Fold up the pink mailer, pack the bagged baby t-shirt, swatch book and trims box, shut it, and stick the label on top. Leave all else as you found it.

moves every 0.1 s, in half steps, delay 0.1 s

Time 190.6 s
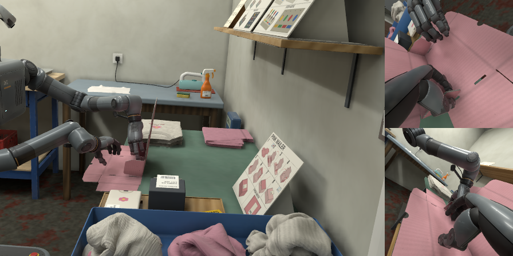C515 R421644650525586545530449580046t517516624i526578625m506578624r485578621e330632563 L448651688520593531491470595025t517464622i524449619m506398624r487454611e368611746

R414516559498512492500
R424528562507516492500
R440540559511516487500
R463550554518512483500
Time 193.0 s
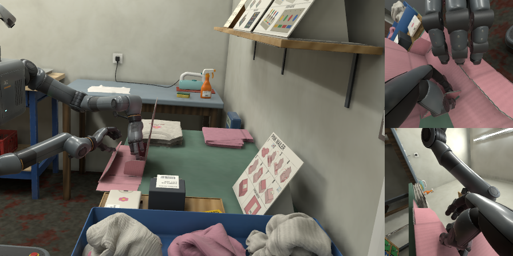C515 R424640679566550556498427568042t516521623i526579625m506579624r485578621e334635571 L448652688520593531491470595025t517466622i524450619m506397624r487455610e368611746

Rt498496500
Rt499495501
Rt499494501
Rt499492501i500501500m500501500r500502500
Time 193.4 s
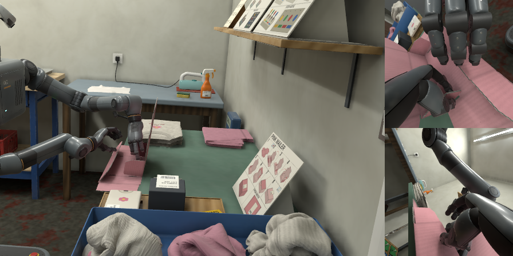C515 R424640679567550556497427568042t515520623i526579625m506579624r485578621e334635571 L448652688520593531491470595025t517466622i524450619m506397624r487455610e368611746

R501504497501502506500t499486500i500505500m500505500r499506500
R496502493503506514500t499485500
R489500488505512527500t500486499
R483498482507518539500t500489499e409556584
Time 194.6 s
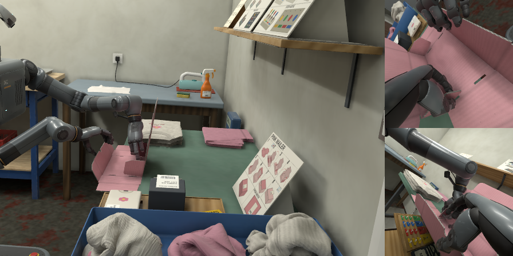C515 R412638659539583539560445558059t517508624i527583625m506584624r484584621e307647591 L448652688520593531491470595025t517466622i524451619m506397624r487455610e368611746

R500506398488508511500e486488453
R507508397496504505500e479484452
R517510403502500499500e478482453
R528510411507498492500
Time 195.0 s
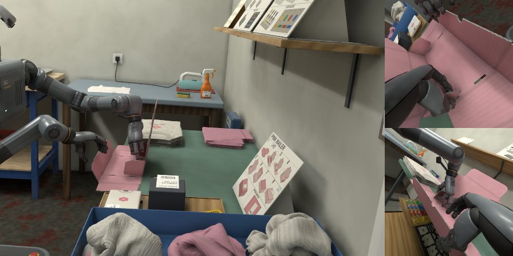C515 R411639636534589529568455559058t517509624i527583625m506584624r484584621e304644580 L448652688520593531491470595025t517466622i524451619m506397624r487455610e368611746

R543514432511490490500
R558512460512484489500
R565508486512478489500
R565506507510474493500e576492489
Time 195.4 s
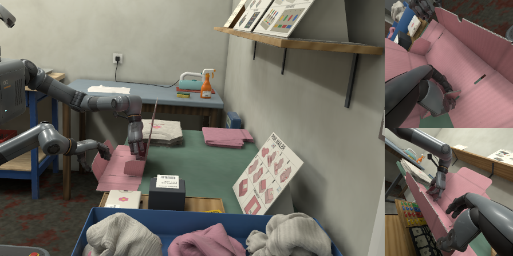C515 R419641621538584538560446559058t517509624i527583625m506584624r484584621e305640571 L448652688520593531491470595025t517466622i524451619m506397624r487455610e368611746

R560504523508468494500e588492499
R552504534507460496500t499501500e592486503
R540504542505454497500t499502500
R531502549505452497500
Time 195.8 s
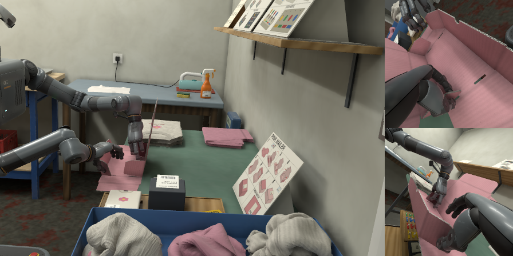C515 R430641624533580551544440567058t517509624i527583625m506584624r484584621e324638570 L448652688520593531491470595025t517466622i524451619m506397624r487455610e368611746

R518502556504452500500
R508502562503452501500
R495502559500458500500t500502500
R485502553498466501500
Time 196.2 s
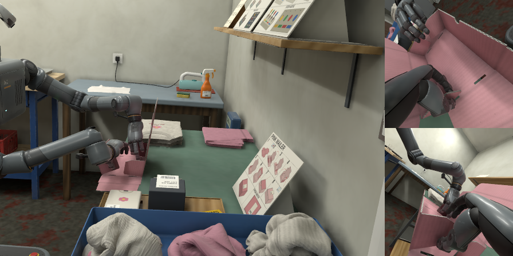C515 R434641638510577563512436576058t517509624i527583625m506584624r484584621e344632575 L448652688520593531491470595025t517466622i524451619m506397624r487456610e368611746

R483504541496478502500t500503500
R487504527496488502500
R492504515498494501500
R498502505498498501500
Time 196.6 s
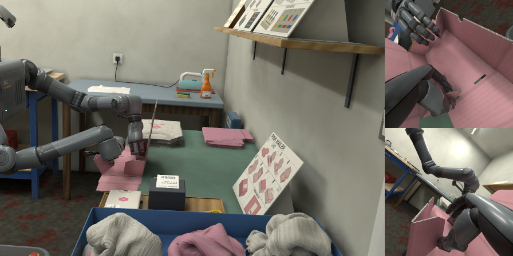C515 R430641647499578562498438578057t516510624i527583625m506584624r484584621e350630578 L448652688520593531491470595025t517466622i524451619m506397624r487456610e368611746

hold
R504504500t501500500
hold
hold
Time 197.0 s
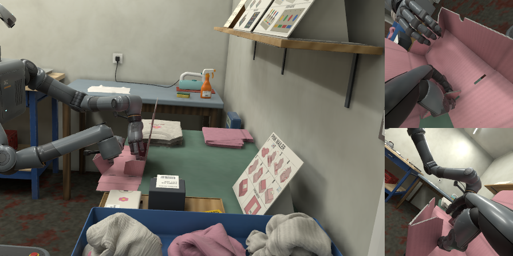C515 R429641648498579561497439579056t516511624i527583625m506584624r484584621e350630578 L448652688520593531491470595025t517466622i524451619m506397624r487456610e368611746

hold
Rt501499500e504484473
Re509464448
Re513454443
Re514450450
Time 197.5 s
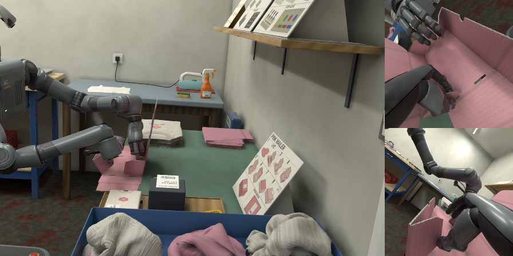C515 R429641648498579561497439579057t517511624i527583625m506584624r484584621e351627573 L448652688520593531491470595025t517466622i524451619m506397624r487456610e368611746

Rt500499500e515448456
Re518444461
R504504498e519444467
R508498494501504502500t500493500i501505500m500506500r500505500e511454474
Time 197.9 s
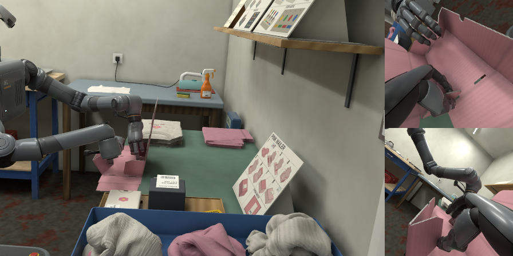C515 R429641648498579561497439579057t517510624i527583625m506584624r484584621e355615563 L448652688520593531491470595025t517466622i524451619m506397624r487456610e368611746

R516488487497510504500t500486500i501511500m500511500r499511500e503470480
R520478478493518508500t501483499i501512500m500515500r499513500e493472474
R521466466489530513500t501483498i501510500r499510500
R516462458486542516500t501492499
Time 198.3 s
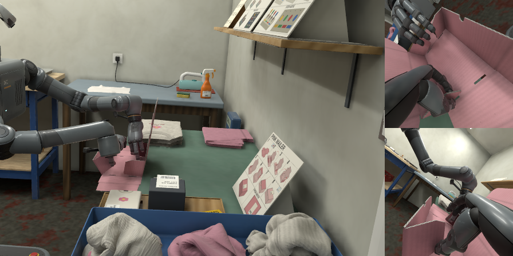C515 R431639646500580560503440580075t517500624i528592625m506592625r483592622e356606557 L448652688520593531491470595025t517466622i524451619m506397624r487456610e368611746

R508464455485546519500t500501501 L497528506506500506500
R499468455490548519500t500505501i500501500 L497530506503500505500
R495476457496550518500e454422452 L497530508501500506500
R489490458501550520500e451420458 L496532509498500505500
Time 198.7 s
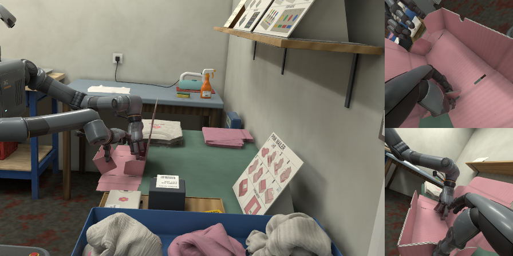C515 R433630635507586550540452578092t517491623i528599625m506600624r483599622e347593545 L448652688520593530491472595025t517466622i524451618m506398624r487456609e368611746

R487500459509550518500e452426469 L497532511498498505500t502490497m500495501
R489504465511542512500e459434479 L497532511498498505500i499507496m500493500
R492504477509530509500e474450489 L498532510499500507500t501489497m500491499
R497504486506520508500t499500500e483476493 Li499508495m500489498
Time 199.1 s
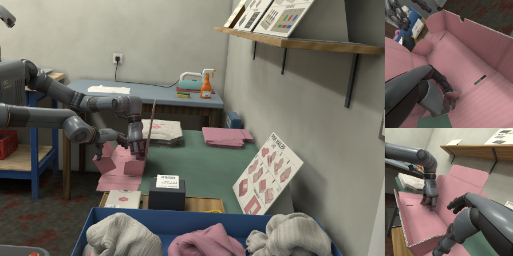C515 R430629625514585550570456556090t517493623i528600625m506600624r483599622e337576538 L448652688521595525491476597025t517467622i524452618m506399625r487456608e366612747

R497504490506516508500e477512492 L498530510501500506500t500488497m500488498
R497506490506516506500e470538491 Lt499488496i499508495m500488498e496510500
R497504490506518506500e467552493 L498530510499498507500
R494504485508524507500e457566496 L498530510497498508500
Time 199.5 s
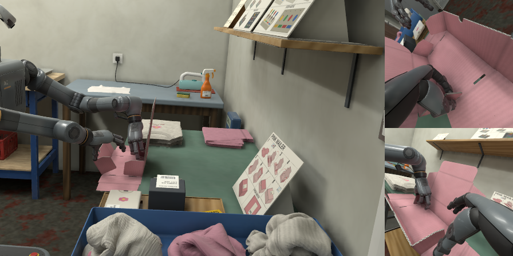C515 R428629623516584552578457545090t517493623i528600625m506600624r483599622e332577536 L448653688521595524492478597026t516468623i524455617m506398624r487456608e366613748

R491508478510532511500 L498530510
R490510472511538512500 L498530510498498505500
R487516471515542512500
R482522475522544511500 L500530509
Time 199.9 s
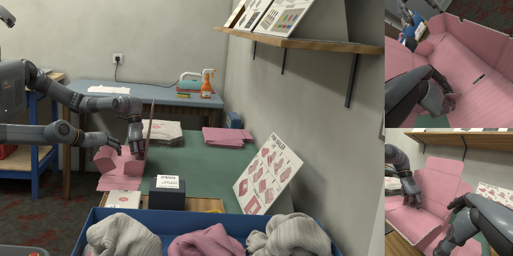C515 R425630617523582553590461521090t517494623i528600625m506600624r483599622e320593535 L447653689521596520492481598027t515469623i523456616m506395623r487455608e365613748

R478532480526544511500
R477538483530544509500
R476542485531544508500
R476542488532544510500t500501500
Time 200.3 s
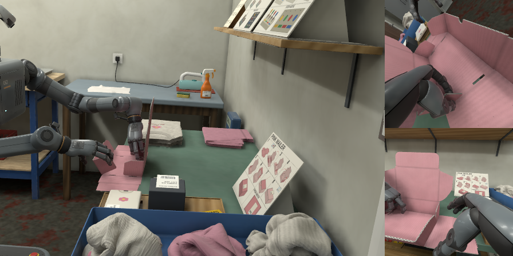C515 R420635612535573559593468483090t517493623i528600625m506600624r483599622e302617546 L447653689521596520492482598027t515469623i523456616m506395623r487455608e365614749

R475542491532544510500
R476542492532542510500
R477544494533542507500
R479548495532540506500
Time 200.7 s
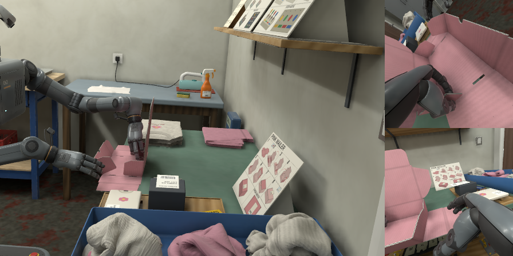C515 R414643608551561561583484447089t517494623i528600625m506600624r483599622e284635570 L447653689521596520492482598027t515469623i523456616m506395623r487455608e365614749

R484560499538536503500
R489570506539532497500
R501566511536528495500
R516558514529522496500e510504592
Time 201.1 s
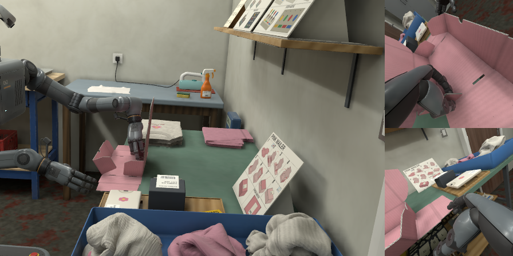C515 R410655607567544559565503424089t517494623i528600625m506600624r483599622e273640600 L447653689521596520492482598027t515469623i523456616m506395623r487455608e365614749

R535538515516514496500e532510560
R546518514e540514538
R541494513491498496500e532514506
R526474511477494492500e516510478
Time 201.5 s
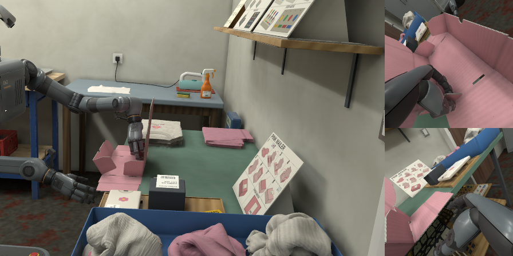C515 R416663610575533557556512418089t517494623i528600625m506600624r483599622e278642615 L447653689521596520492482598027t515469623i523456616m506395623r487455608e364613749

R511462512468488487500e501504459
R503454514464484487500e495500455
R500456522466484486500e494500467
R500462530472484485500i500499500e495498478
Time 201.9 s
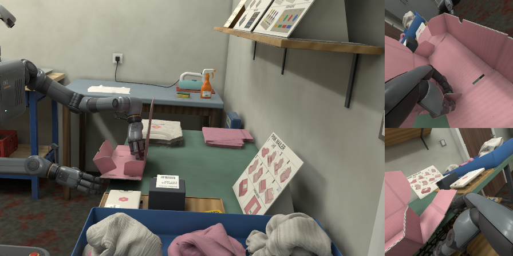C515 R418655612574539555562490422089t517494623i528600625m506600624r483599622e279643608 L447653689521596520491482598027t515469623i523456616m506395623r487455608e364614749

R500476525481488490500e495498487
R501486515487492493500i500498500e498500492
R503494510e498500496
R505500504
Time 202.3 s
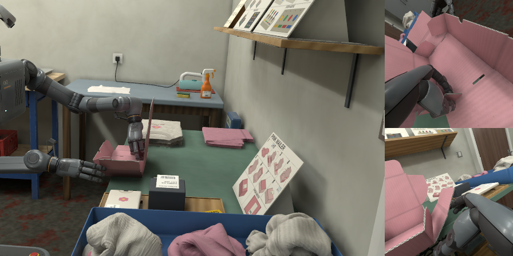C515 R417649617573542554567473431090t517494623i529600624m506600624r483599622e278643605 L447653689521596520492482598027t515469623i523456616m506395623r487455608e364614749

hold
hold
R504500507496500497500i500498501
R503496514495502496500
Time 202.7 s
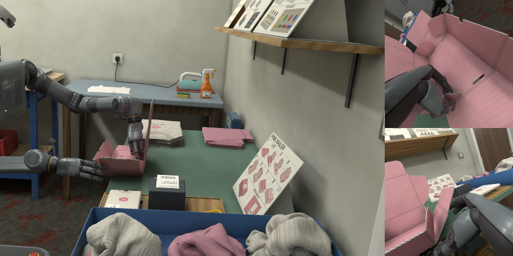C515 R417648617573542555567472432089t517494623i528600624m506600624r483599622e278643605 L447653689521596520492482598027t515469623i523456616m506395623r487455609e364614749

R503490523494504492500i500497501
R507484530491502491500e501496554
R516480530488498495500e513506495
R524478524486492499500e526516434
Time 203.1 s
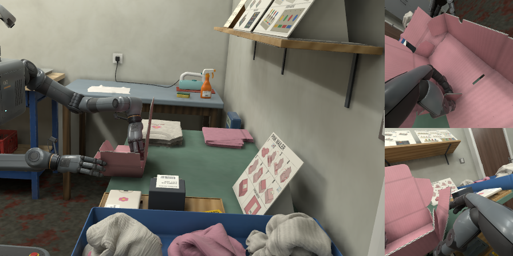C515 R417646621576541551564465432089t517494623i528600625m506600624r483599622e278642615 L447653689521596519492482598027t515469623i523456616m506395623r487455609e364614749

R531476520485488501500e544518400
R535476520482486505500e556512396
R534478523475488504500e559508419
R530480527470488500500e556504439
